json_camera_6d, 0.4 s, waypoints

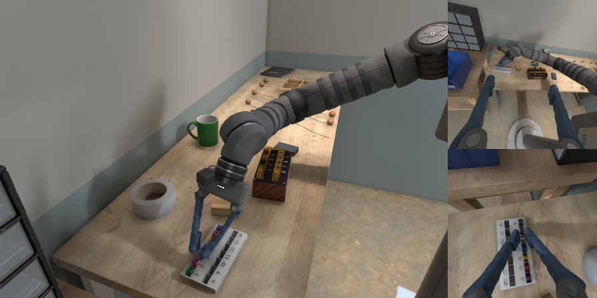R -47 206 618, -35 93 6, -89 -35 30, 10. L 365 -96 390, -69 27 67, 51 -48 72, 124. Camera 527, -2 -87 -49
{"right": {"position": [-0.047, 0.206, 0.618], "rotation": [-0.300, -0.053, -0.952, -0.887, -0.351, 0.299], "gripper": 0.010}, "left": {"position": [0.365, -0.096, 0.390], "rotation": [-0.510, -0.838, -0.194, 0.508, -0.475, 0.718], "gripper": 0.124}}

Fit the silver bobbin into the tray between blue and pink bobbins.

{"right": {"position": [-0.047, 0.208, 0.619], "rotation": [-0.345, -0.070, -0.936, -0.893, -0.283, 0.351], "gripper": 0.000}, "left": {"position": [0.365, -0.096, 0.390], "rotation": [-0.510, -0.838, -0.194, 0.508, -0.475, 0.718], "gripper": 0.124}}
